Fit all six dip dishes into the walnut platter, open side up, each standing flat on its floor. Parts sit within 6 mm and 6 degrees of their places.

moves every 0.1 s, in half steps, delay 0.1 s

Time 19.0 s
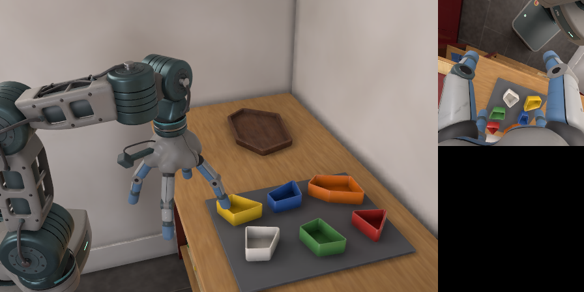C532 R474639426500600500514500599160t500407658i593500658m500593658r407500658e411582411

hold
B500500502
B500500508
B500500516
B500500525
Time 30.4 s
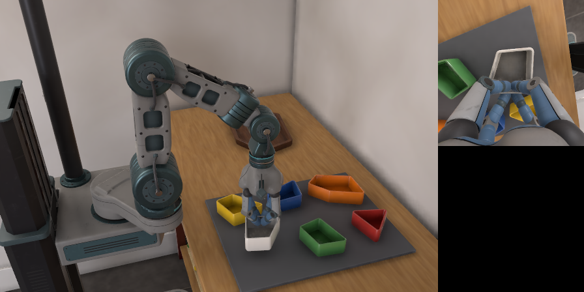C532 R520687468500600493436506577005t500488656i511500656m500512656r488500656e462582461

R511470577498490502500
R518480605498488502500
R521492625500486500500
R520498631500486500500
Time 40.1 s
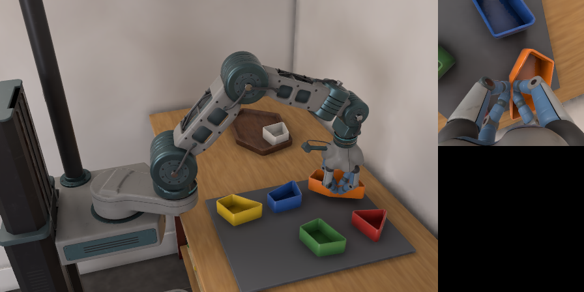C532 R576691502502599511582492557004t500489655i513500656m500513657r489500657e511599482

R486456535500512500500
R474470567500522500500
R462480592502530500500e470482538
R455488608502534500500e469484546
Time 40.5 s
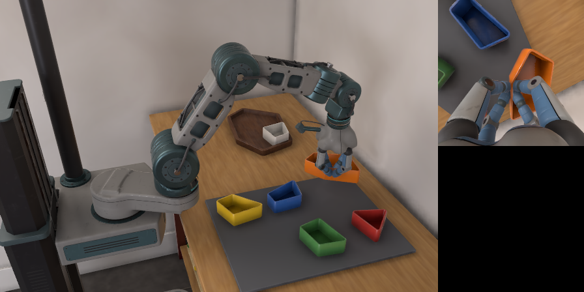C532 R573682512503599511588492547004t500489655i513500656m500513657r489500657e506595486

R455494612500536500500e473488554
R455498616500538500500
R455500616502538500500
R455498614502538500500
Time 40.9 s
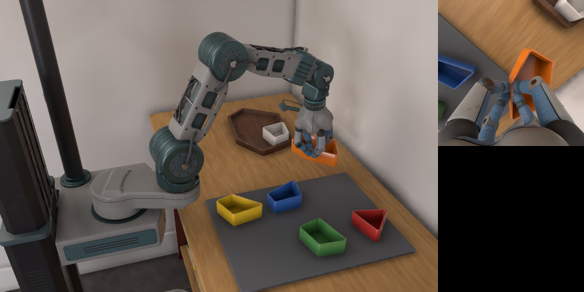C532 R563681536506599509598492521004t500489655i513500656m500513657r489500657e499592498

R453498613502536500500
R453498615500536500500
R455498614500538500500
R455498614502538498500
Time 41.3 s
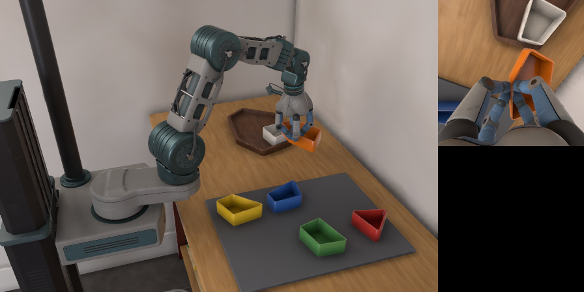C532 R552681564508599507599493489004t500489655i513500656m500513657r489500657e494592516

R455498614502538498500
R455498616500538498500
R455500616500536500500t500522485i463501471r537501468
R453504613502536500500
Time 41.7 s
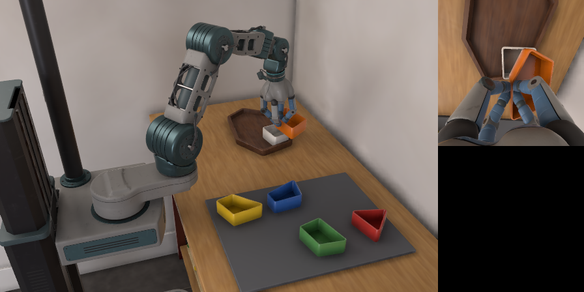C532 R544681586510599505593492465004t500489655i513500656m500513657r489500657e491594529

R455506612502538498500
R455508610500536498500
R458506602500534498500
R469504576502524498500
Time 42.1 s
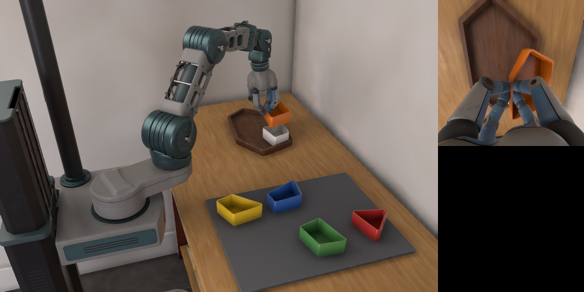C532 R533683612511599502579493439004t500489655i513500656m500513657r489500657e486604553

R481502549502516498500
R493500522
hold
hold
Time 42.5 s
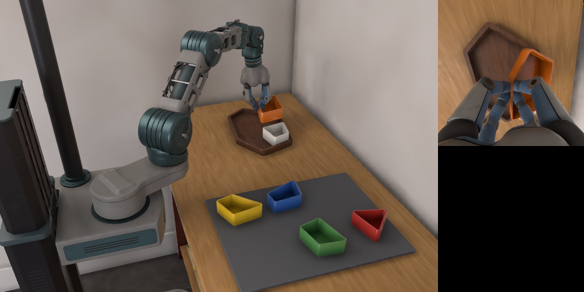C532 R530684619511599501574493433004t500489655i513500656m500513657r489500657e484608559

hold
R500506502500500498500
R500516502
R500526502500500498500
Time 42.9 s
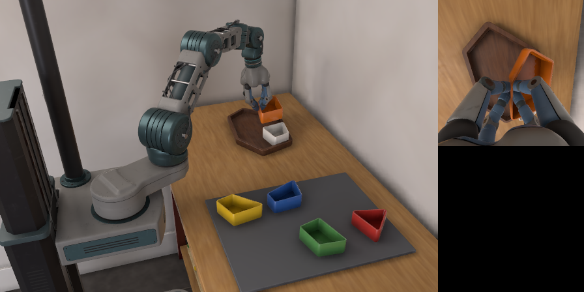C532 R530685619512599501574492433004t500489655i513500656m500513657r489500657e484608559

R500530500
R500532500t500521486i463501471m501462470r538501468
R500532500i463501471m501462470r538501468
R500528498i463501471m501462470r538501468
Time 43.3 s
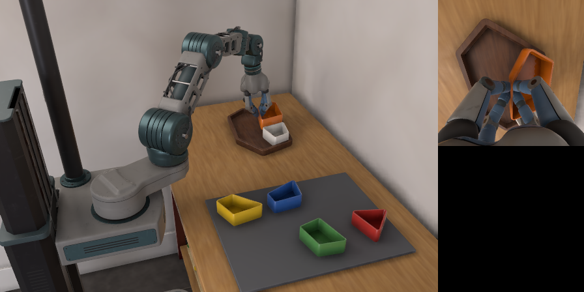C532 R530692619512599501574492433004t500489655i513500656m500513657r489500657e485609560

R500522498i463501471m501462470r538501468
R500516498i463501471m501462470r538501468
R502512500i463501471m501462470r538501468
R504508498i463501470m501462469r538501468
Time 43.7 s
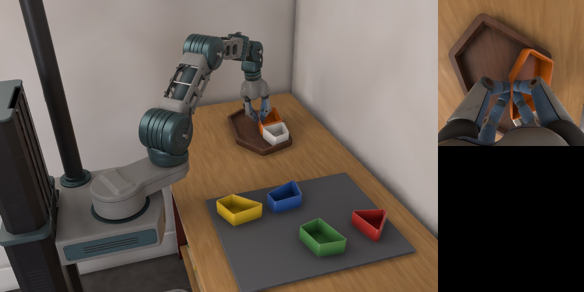C532 R530697619512599502574492433004t500489655i513500656m500513657r489500657e486611560

R504502498i463501470m501462469r538501468
R502500498i463501470m501462469r538501468
Ri463501471m501462470r538501468
Ri463501471m501462470r538501468
Ri463502471m501462470r538501468
R500500500t500516490i471501479m501470478r530501477
R500498500t500506497i489501494m500489494r511501494
Rt500499500i501500500m500501500r499500500
Rt500497500i503500500m500503500r497500500
Rt500495500i505500500m500505500r495500500
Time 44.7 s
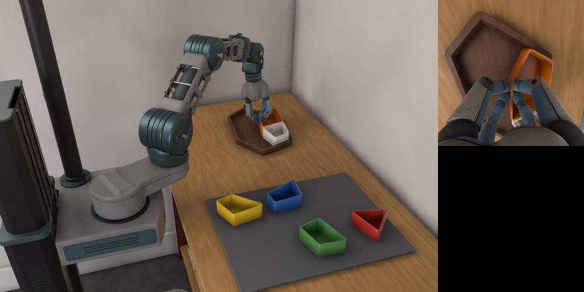C532 R531698619512599501574492433007t500488656i514500657m500514657r488500657e486611560

Rt500493501i506500500m500505500r492500500
Rt500493501i506500500m500505500r492500500
R500498500t500496501i502500500m500503500r495500500
R500488500m500501500r499500500
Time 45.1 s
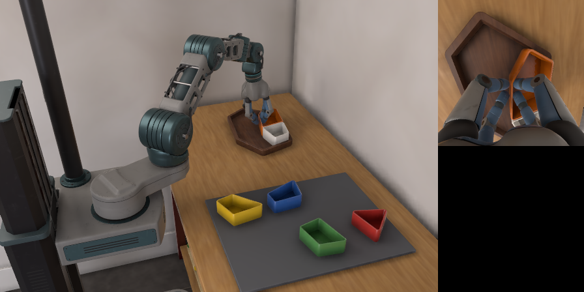C532 R531698619512599502574492433019t500481657i520500657m500519657r481500657e486611560

R500474500
R500460498
R500452496
R503454482498494500500
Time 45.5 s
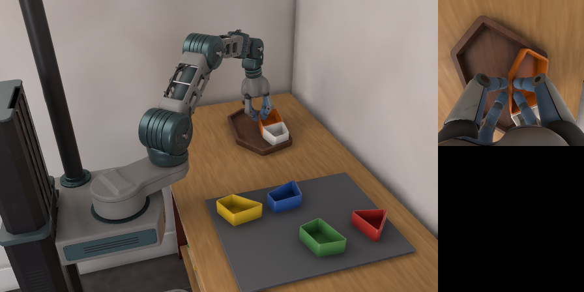C532 R531691619512599502574492433022t500479657i520500657m500521657r480500657e485609559

R508464462498486502500
R516474429496474502500
R524482399494462504500e519458419
R525490381494456506500
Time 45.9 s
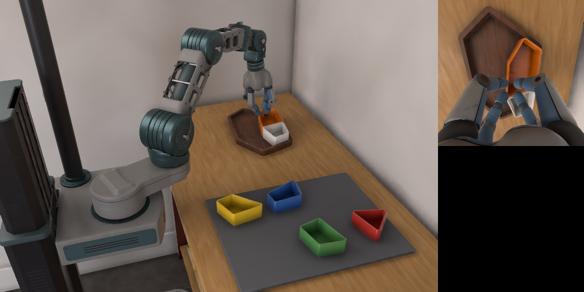C532 R533684608512599501583491445022t500479657i520500657m500521657r480500657e487601547

R528498375494454506500
R526500375494452506500
R527500377494452506500
R528500375496452506500
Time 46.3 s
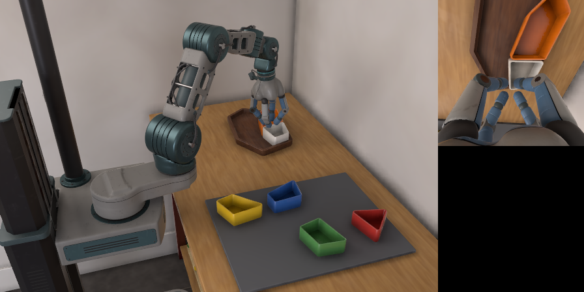C532 R538684585509600501596492472022t500479657i520500657m500521657r480500657e489595532

R528500375496452506500
R528498375496454506500
R528500375494454506500
R528500375496452506500
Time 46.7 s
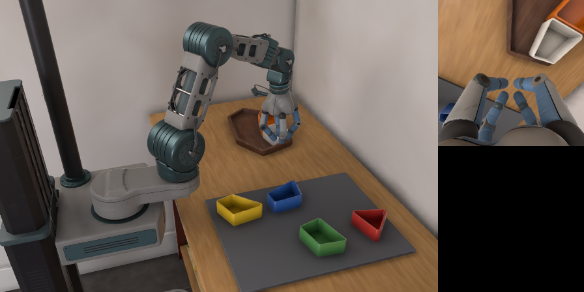C532 R544684558506600501600494508022t500479657i520500657m500521657r480500657e491590514

R527500377496452506500
R528500375496452504500
R528500375498454504500
R526500375498454506500
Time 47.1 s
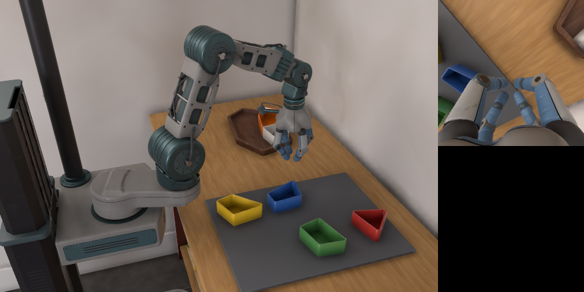C532 R551684528502600499588498547022t500479657i520500657m500521657r480500657e492588495

R528500375498452506500
R527502377498452506500
R527504377498452506500
R527510377500452504500
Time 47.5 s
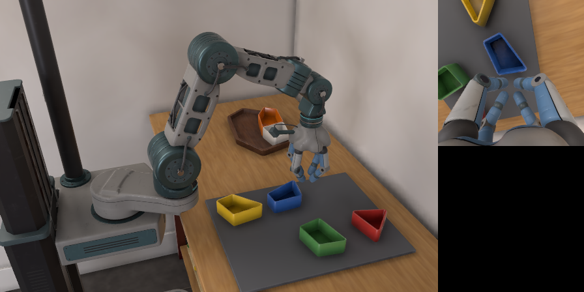C532 R556684504499600498570502572022t500479657i520500657m500521657r480500657e494589486

R525514377500452504500
R525514379500454506500
R525514389500458504500
R519512417500468502500
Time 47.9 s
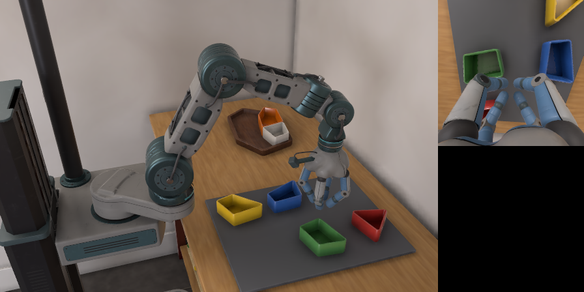C532 R561686478495600498540504591022t500479657i520500657m500521657r480500657e499592474

R511506447500480502500
R505502476
R502502494498498500500
hold
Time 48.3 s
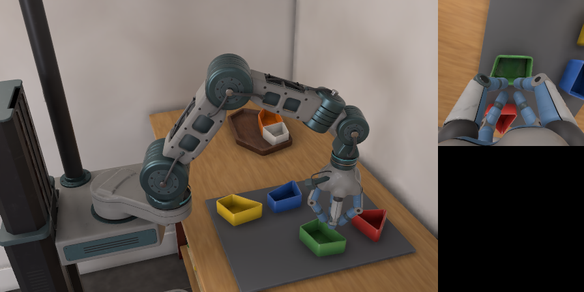C532 R564688464494600497525504597022t500479657i520500657m500521657r480500657e502595468

hold
hold
hold
R500510502e500506492
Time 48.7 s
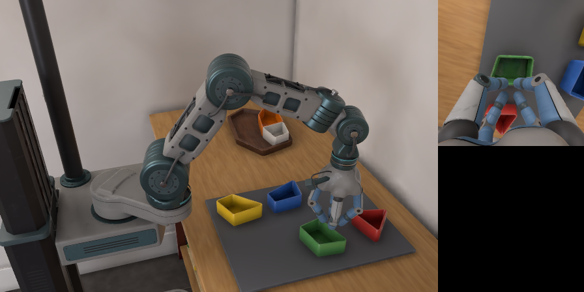C532 R564688465494600497525505597022t500479657i520500657m500521657r480500657e502595468

R500524502e504508492
R500534498
R500536500t500504500i497500500m500496500r504500500
R500528500
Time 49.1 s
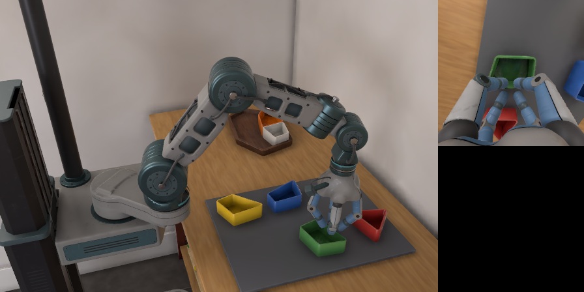C532 R564694465494600496524505597022t500479657i520500657m500521657r480500657e504596467

R500518500t500504500i496500500m500496500r505500500
R500508500t500504500i496500500m500496500r505500500
Rt500504500m500496500r500500501
Rt500504500i496500501m500496500r499500500
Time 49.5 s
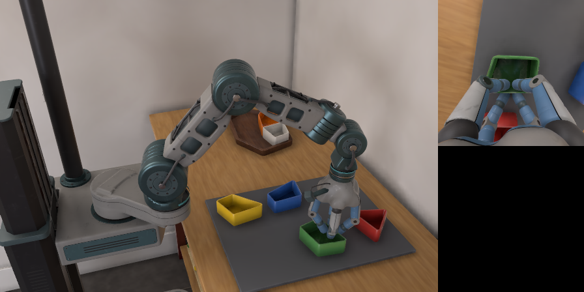C532 R564697465494600497525505597012t500485657i516500657m500516657r484500658e505598467

Rt500499500i496500501m500501500
Ri495500501
Rt500506497i492500496m500490496r510500496
Rt500518490i477500484m500474485r526500485
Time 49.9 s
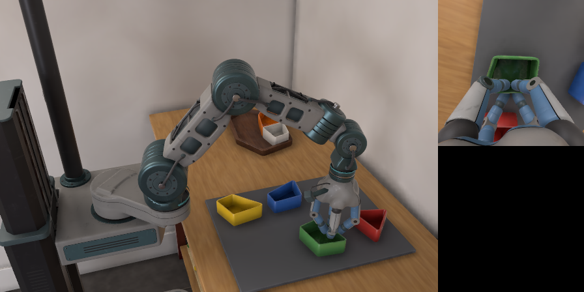C532 R564697465494600497525505597013t500485657i513500659m500516658r483500658e505598467

R500488500t500526484i465500471m500462473r538500473
R500472500t500526482i463500468m500461469r538500470
R500454500t500525483i464500470m500462470r537500471
R498444504
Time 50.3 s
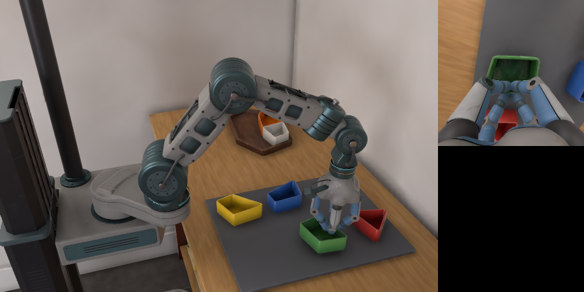C532 R564693465494600497525505597005t500489656i511500656m500512657r488500656e504597467

R495446518500506500500r536500472
R490456537500516500500
R482468571500530500500
R474478599500542502500
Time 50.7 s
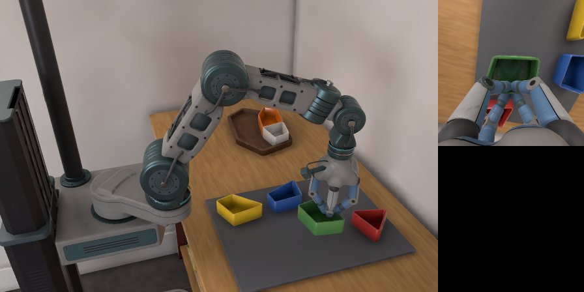C532 R563683470495600497533504594004t500489656i511500657m500512657r488500656e499593469

R469488614500548502500
R467496620500552500500
R465500620500554500500
R467498622502552502500
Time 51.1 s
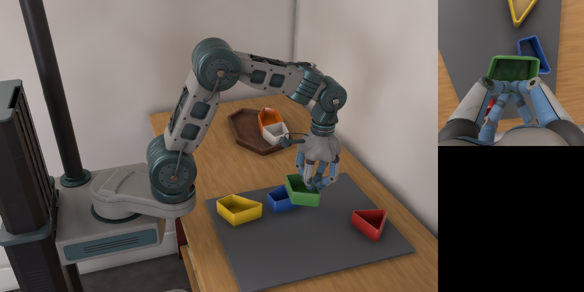C532 R556681495494600499565504576004t500489656i511500656m500512657r488500656e495589479

R467498620502552502500
R467498620500554500500
R467500620500554500500i465500472m501463470
R467500622502552500500
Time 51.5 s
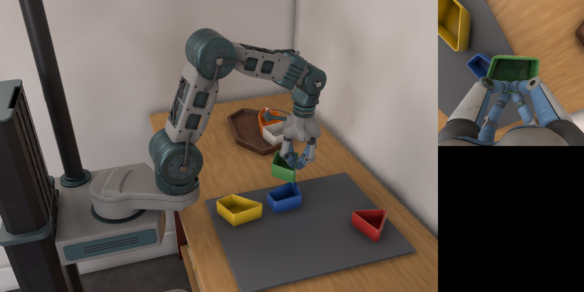C532 R549681521494600501589504545004t500489656i511500656m500512657r488500656e492588492

R467500620502552500500
R467498620502554500500
R467498620502554500500m501463470e496508560
R467498620502554500500m501463470
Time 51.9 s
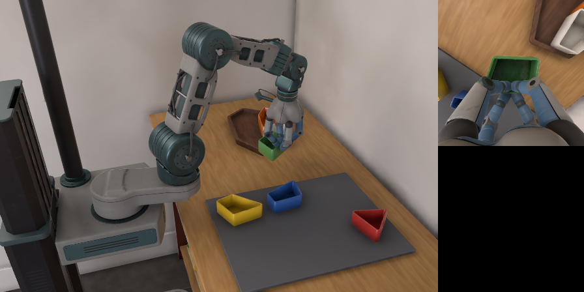C532 R541681551496600504600504502004t500489656i511500657m500512656r488500656e490588508

R467498618502552500500m501462470
R465498622500552500500m501462470
R467500620500554500500m501462469r536500471
R467500620502554500500m502462469
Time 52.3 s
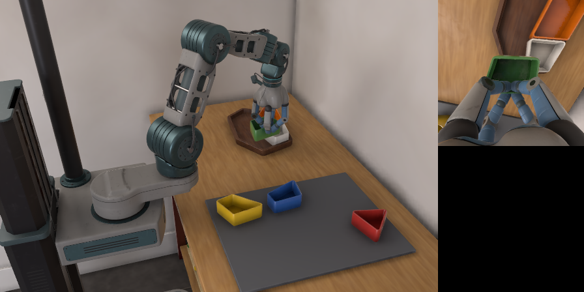C532 R534681574497600505595504468004t500489656i511500657m500512656r488500656e489590520

R467500620502552498500m502462469
R467500620502552498500i466500472m502462469
R465504622502554500500m502462469
R467506620502554500500m502462469
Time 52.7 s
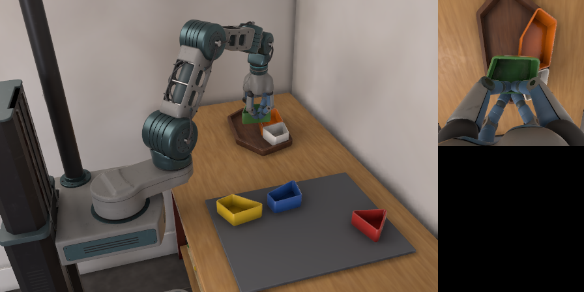C532 R527681600499600506575504434004t500489656i511500657m500512656r488500656e487595538

R467508616502550498500m502462469
R469506608502546498500m502462469
R477504581502536498500t501524483m502462469
R487504549500524498500t501524483m502462469
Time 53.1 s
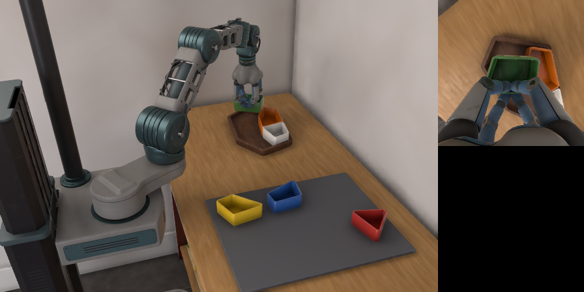C532 R520683624502600506547505412004t500489656i511500657m500512656r488500656e483605557

R495500522t501524484i466500473m502462469
Rt501524484m502462469
R500498500502500500500t501524484m502462469
Rt501524484m502462469
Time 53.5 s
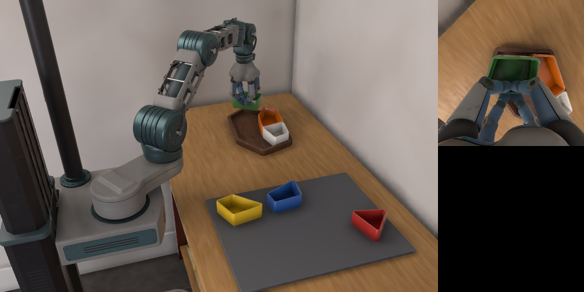C532 R519684629503600505540504409004t500489656i511500657m500512656r488500656e481609563

Rt501524484m502462469
Rt501524484m503462469
R502506500502500500500t501524484m503462469
R502516502t501524483m503462468
R502526502502502500500t501524483m503462468
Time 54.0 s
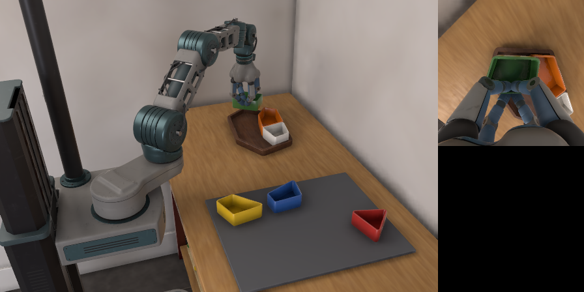C532 R519685629502600506540505409004t500489656i511500657m500512656r488500656e482609563

R500532502t501524483m503462468
R500534502t501524483m503462468
R500532500t501524484m503462469
R500528500t501524484m503462469
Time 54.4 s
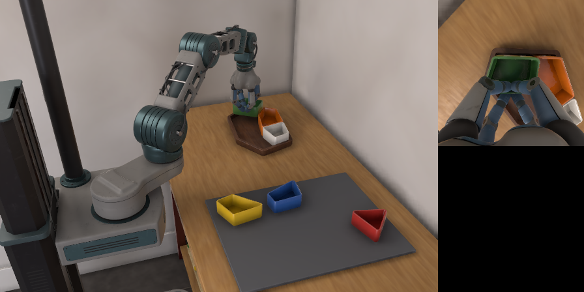C532 R519692629502600507539506408004t500489656i511500657m500512656r488500656e483611564

R498524500t501524484m503462468
R498518500t501524483m503462468
R500512502t501524483m503462468
R502506502t501524483m503462468
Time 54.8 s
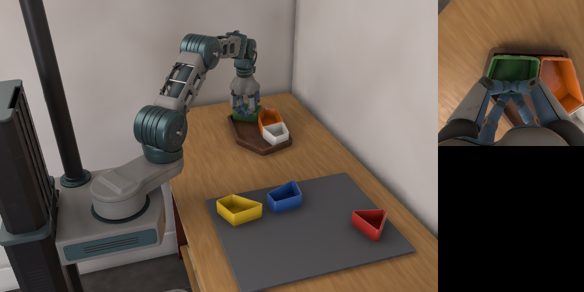C532 R519697630502600507539505408004t500489656i511500657m500512656r488500656e483612565

R502504504t501524484m503462468
Rt501524484m503462468
Rt501524484m503462468
Rt501524484m503462468
Rt501524484m503462468
Rt501519488i473500481m503469477r528500480
R500498500t500507497i490500495m501489494r510500495
Rt500499500i501500500m500501500r499500500
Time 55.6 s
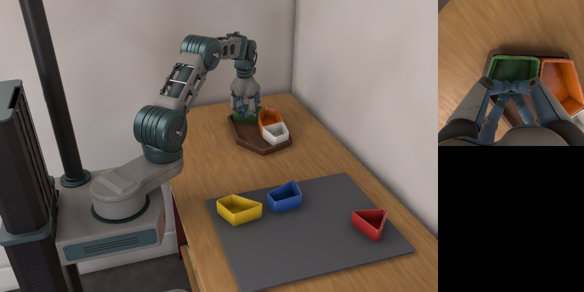C532 R519698630502600507539506408005t500488656i512500657m500513657r487500656e483613565

R500498500t500497500i503500500m500503500r497500500
Rt500495499i504500499m500504499r496500499
hold
Ri503500500r498500500
R500498500m500501500
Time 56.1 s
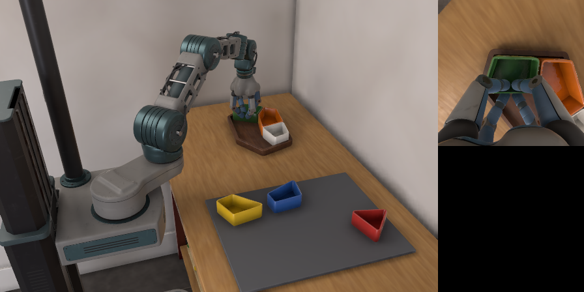C532 R519698630502600507539506408014t500484656i516500657m500517656r483500656e483613565

R500488500i501500500
R500476500t500501500
R500460498t500499501i502500500m500501501
R500450496r499500500
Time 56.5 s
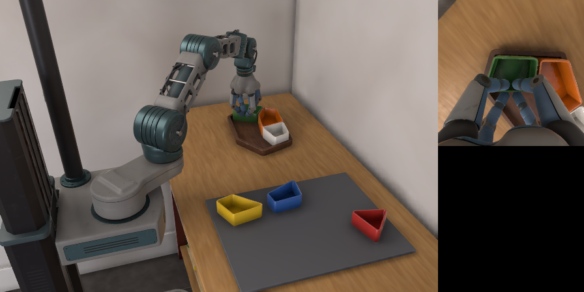C532 R519694630502600507539506408016t500483655i517500657m500518656r482500656e483611564

R503454482498502500500t500498502i502500501m500502501
R506466460498506500500t500498501i502500501r498500501
R511476424498510500500
R514482393498514502500t500499500e505440420
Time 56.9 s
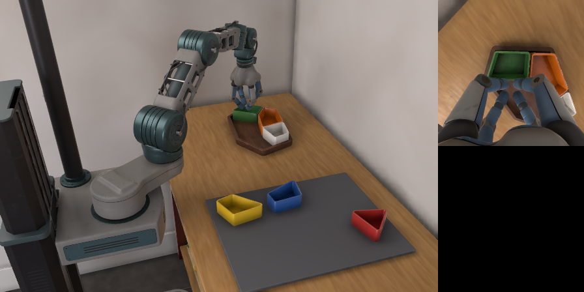C532 R520686626503600507538505407019t500481657i519500657m500519657r481500657e482607561

R518490373496516502500e505442410
R520496369496516502500
R518498369496516502500
R518500369496516502500
